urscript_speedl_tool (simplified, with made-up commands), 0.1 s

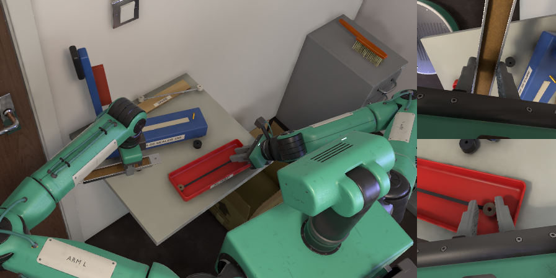R 238 1186 817, -62 73 30, 49 6 87, 26. L -85 1060 672, -1 100 0, -36 0 93, 31. Base. Camera 1216, 10 80 59, 99 -12 0

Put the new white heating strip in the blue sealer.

right: speedl(in_tool([0.150, 0.075, -0.012, 0.00, 0.00, 0.00]), a=5)
right: rq_move(195)
left: speedl(in_tool([0.000, 0.000, 0.000, 0.00, 0.00, 0.00]), a=5)
left: rq_move(207)
set_base([0.000, 0.000, 0.00])
